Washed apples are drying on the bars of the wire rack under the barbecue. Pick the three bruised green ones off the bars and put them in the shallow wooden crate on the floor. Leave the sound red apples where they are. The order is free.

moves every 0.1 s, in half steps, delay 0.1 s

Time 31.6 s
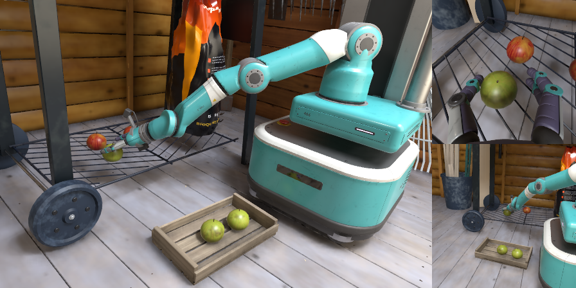C522 R429600477416550523526500596067t500460624i510541625m490542625e529532468

Rt500490498
hold
R500502500500498500500t500501499i500499499m500499499
R500506497500494497500i500498500
R501512496498490496500t500504500i500496500m500496500
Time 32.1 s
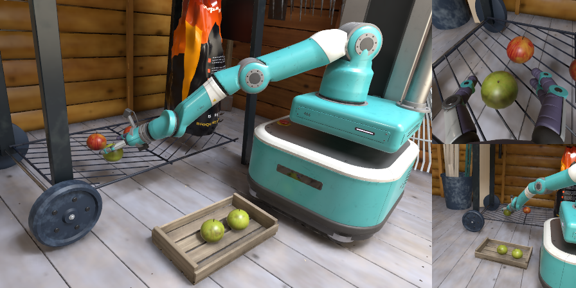C522 R429600477416550522525500597083t500451622i510548623m490548623e529532469

R502514494499488494500t500505500i500498500m500499500
R505516494499488494500t500508501i500496501m500496501
R504514495499488494500t500503500i500496500m500495500
R502512497498492496500t500501500m500496500
Rt500498500i500499500m500499500
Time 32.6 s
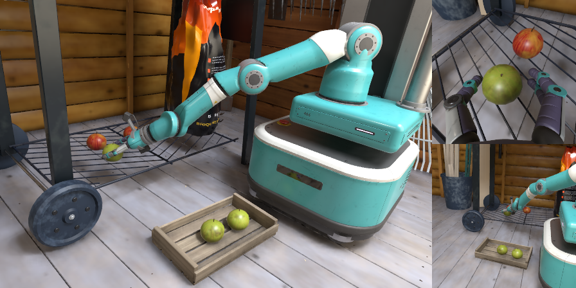C522 R430604475417554513515500599072t500457622i510543623m490543623e529534470

Rt500505500i500495500m500495500
Rt500499500i500499500m500499500
Rt500504500i500495500m500495500
Rt500501500
Rt500510500i500495500m500495500
Ri500495500m500495500
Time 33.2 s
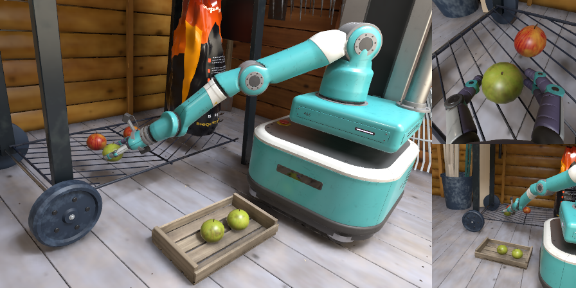C522 R430604475417554512515500599063t500461623i510538623m490538623e530534471

Rt500499500i500495500m500495500
Rt500494500i500495500m500500499
Rt500501500i500499500m500499500
Rt500509499i500497500m500496500
Rt500514498i500494499m500493500
